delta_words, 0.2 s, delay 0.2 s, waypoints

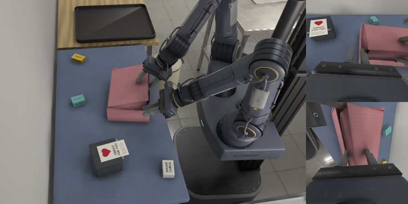R 23 820 844, -50 87 -1, -87 -50 -1, 51. L 34 838 710, -82 57 -1, -1 0 100, 20. Base. Camera 926, 5 74 67, 100 -7 0

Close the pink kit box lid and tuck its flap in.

R right 9 down 5 tipaway 0 open 25 L up 21 near 12 tipaway 0 open 10 B500500500
